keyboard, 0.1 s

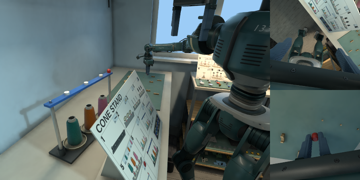R 119 418 1247, 1 100 2, -25 -2 97, 17. L 154 38 478, 0 100 0, -41 0 91, 110. Base. Camera 1295, 1 42 91, 100 -3 0

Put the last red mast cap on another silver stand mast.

R> a12 r11 s16 q1 x16
